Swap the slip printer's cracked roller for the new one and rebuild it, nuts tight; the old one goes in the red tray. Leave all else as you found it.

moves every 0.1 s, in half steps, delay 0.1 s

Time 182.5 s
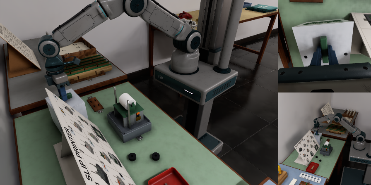C533 R417620421500600500562500422015e493528453

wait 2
R500480500
R500460500
R500446500
R501448502
R500468500
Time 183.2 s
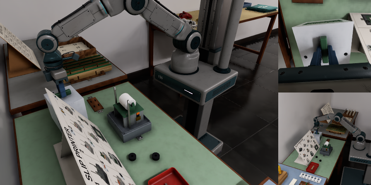C533 R417614421500600500562500422016e494526453

R498484501
hold
hold
hold
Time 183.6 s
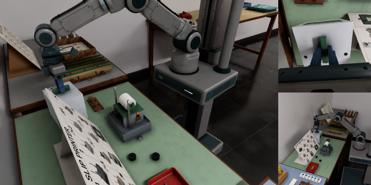C533 R417610421500600500562500422016e495525454

R507468503
R514436507
R528406517500502500500
R542400527
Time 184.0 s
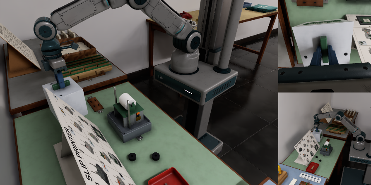C533 R419602422500600500562500422016e496522455

R554400534500504500500
R563404537500504500500
R571410534500504500500
R578416530500504500500
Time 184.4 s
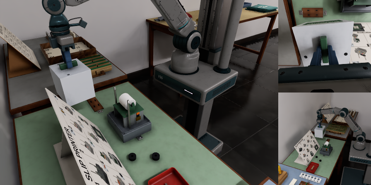C533 R430582428500600500560500420016e508509461

R589424517500504500500
R599436503500504500500
R605452485500506500500
R609468468
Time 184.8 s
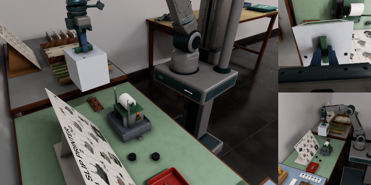C533 R448568431499600500558500418016e524497469

R608482456499504498500
R607492447499504498500
R605500444499504498500
R602506443500504500500
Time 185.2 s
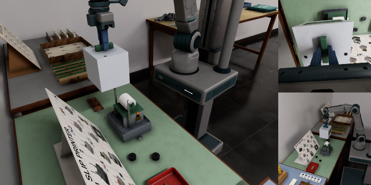C533 R469565422499600499555500416016e538491474

R586514452
R563518465
R534514482
hold
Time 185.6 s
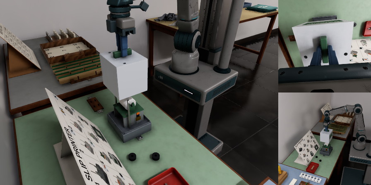C533 R485568414499600500554500416016e545489476

hold
hold
hold
R500522500
R500550500
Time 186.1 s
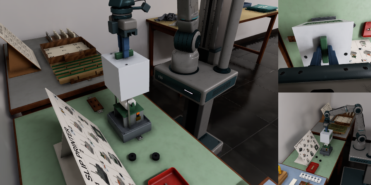C533 R486569413499600499554500416016e545489476

R500582500
R499598498
R500610500500502500500
R500606500
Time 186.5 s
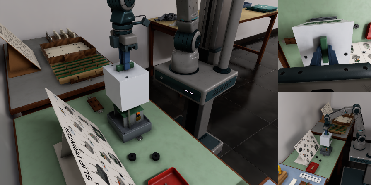C533 R486583413499600499554500416016e542490473

R501588502
R501566502
R500544500
R498530501
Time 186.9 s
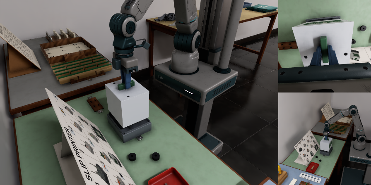C533 R486602413499600499553500415016e537493466

R498522501
R501518502
R500510500
R500504500
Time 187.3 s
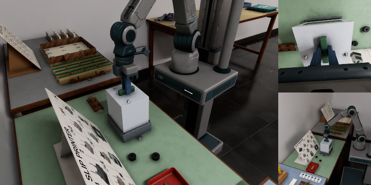C533 R486608413499600499553500415016e535495464

hold
hold
R500502500498500501522
hold
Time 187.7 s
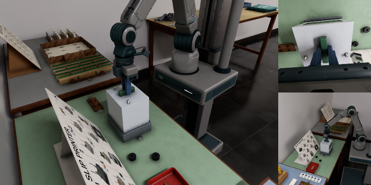C533 R486608413499600500553500415016e535495463

R500502500
hold
hold
hold
R502466499500496500500
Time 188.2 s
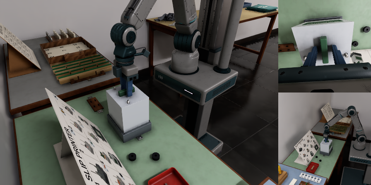C533 R486608413499600499553500415038e535495463

R504432495500490500500
R513412479500470500500
R523424465502448499503
R531462445500422500500
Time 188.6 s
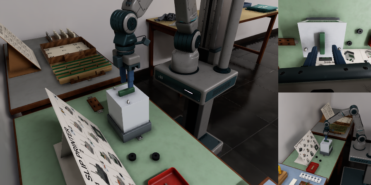C533 R487596411499600499564500423038e538493468

R537504437500404500500
R541544432501394502500e486518454
R542566430501392502504
R542580430500396500500
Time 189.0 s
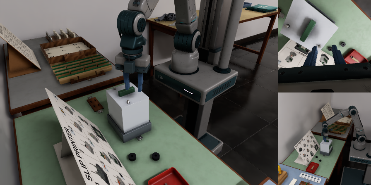C533 R495598398500600499598500480042e538494464

R539586435500400500500
R537590437500402500500
R538592438500404500500
R536592439500406500500
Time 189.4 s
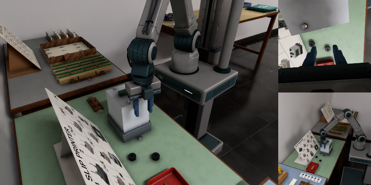C533 R503615385501600500587500548042e531501451

R535594440498408501503
R536594442498412501500
R532594447500420500500
R524582460500440500500
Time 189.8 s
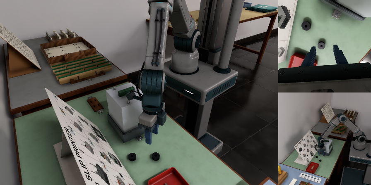C533 R510634373501600500542500591045e523514438

R515564476498460501500
R508536490498480501500
hold
hold
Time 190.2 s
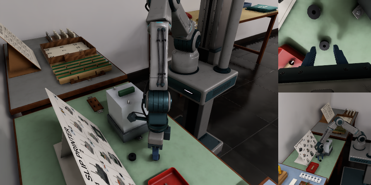C533 R513646369501600500518500598045e520524430

R500498500
hold
R500506500
R498520501
R498530501
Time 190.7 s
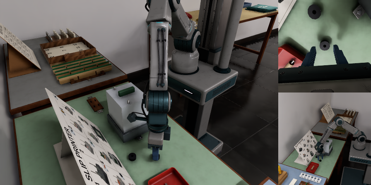C533 R513646369501600500518500598045e520524430

R500534500
R500524500
hold
R498502501
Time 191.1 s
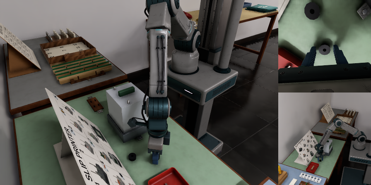C533 R513652369501600500518500598045e519527427

hold
R500500500500500500460
R500500500500500500460
R500500500500500500460
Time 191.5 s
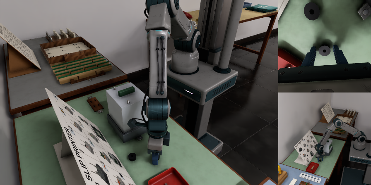C533 R513652369501600500518500598031e519528427

R500500500500500500490
R500500500500500500490
R500500500500500500490
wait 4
R498476501500496500500
R498450501500490500500
R494420506498484501500
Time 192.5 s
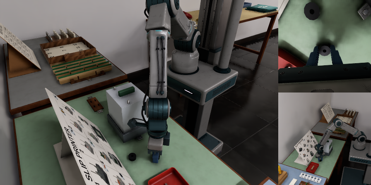C533 R513651369501600500517500599028e519527428

R492406513500478500500
R483398521500474500500
R476398528502474499500
R470404537502474499500
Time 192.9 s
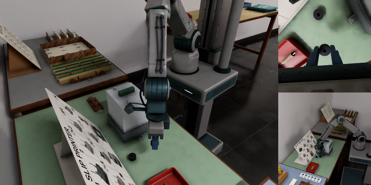C533 R511633371500600500503500600028e519517438

R464410543502474499500
R459416550500474500500
R453422556500474500500e509458567
R449428561501474502500
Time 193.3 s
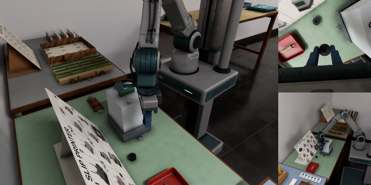C533 R504615379500600500485500599028e519507451

R446436563501472502500
R446450563502470499500
R449470561502468499500
R464500543500472500500
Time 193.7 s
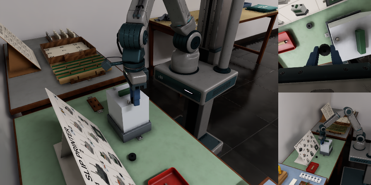C533 R493601392500600500465500594029e520500464

R481524525500478500500
R491524508500488500500
R497512502
hold
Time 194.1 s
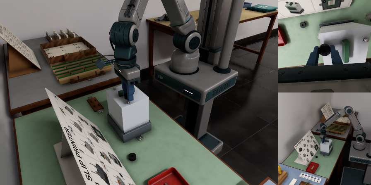C533 R488604398500600500451500587028e518500468

hold
hold
R498506501
R498512501
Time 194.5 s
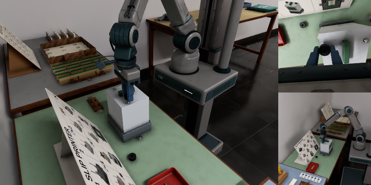C533 R488604398500600500451500587028e518500468

R500518500
R499518498
R500512500
hold
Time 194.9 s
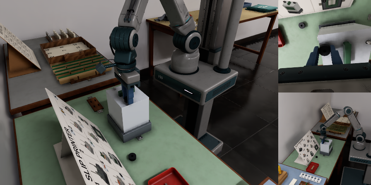C533 R488607398500600500451500587029e517501467

hold
R500504500500546500500
R500504500500592500500
R500504500500618500500
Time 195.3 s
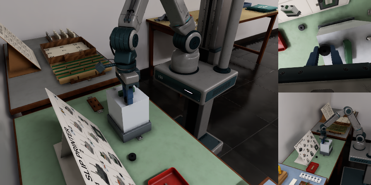C533 R488607398500600500469500595028e517501466

R500502500500620500500
R500502500500622500500
R500502500500622500500
R500502500500622500500
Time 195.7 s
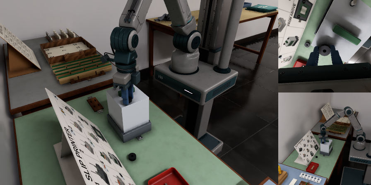C533 R488607398500600500549500587028e522500463

R498502501500620500500
R498502501500620500500
R500502500498620501500
R500502500498622501500
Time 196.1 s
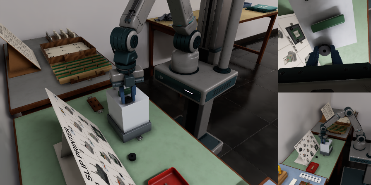C533 R488607398500600500598500522028e527499460

R500502500500622500500
R500502500500620500500
R500502500500620500500
R500502500500620500500
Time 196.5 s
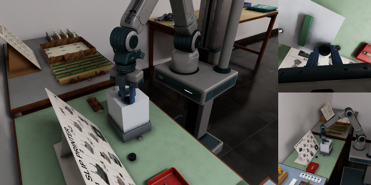C533 R488607398500600500581500442028e531499457

R500502500498620501500
R500502500497620499500
R500500500497620499500
R500500500499620498500
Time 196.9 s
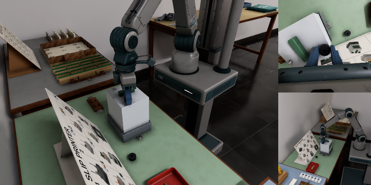C533 R488607398500600500511500401028e535499454

R502500499497620499500
R502500499498620501500
R502500499498620501500
R502498499498620501500
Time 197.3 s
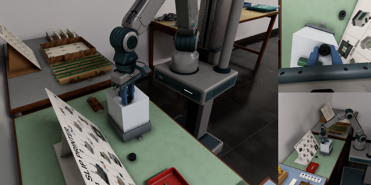C533 R488607398500600501433500426028e539500450

R502498499498620501500e529508478
R500498500498618501500
R499498498498612501510
R499498498498574501508
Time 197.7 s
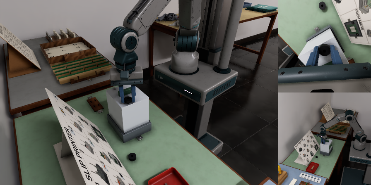C533 R488607398500600501400500499028e544501446

hold
hold
hold
hold
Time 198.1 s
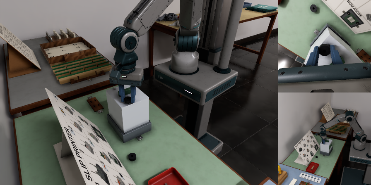C533 R488607398500600500403500522031e546502444

R500498500500492500500
R501500502500454500500
R500500500500410500500
R500500500500384500500
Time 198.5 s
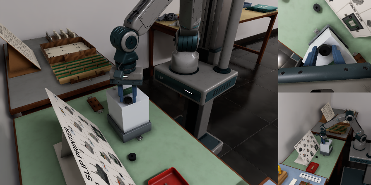C533 R488607398500600500400500502036e546501445

R498500501500380500500
R500500500500380500500
R500500500500380500500
R500500500500380500500
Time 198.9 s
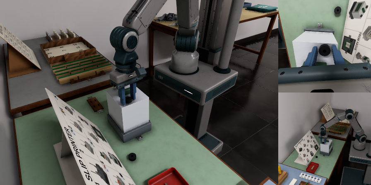C533 R488607398500600500432500427036e541500449

R498500501500380500500
R498500501501382502500
R500500500501382502500
R503500501500380500500
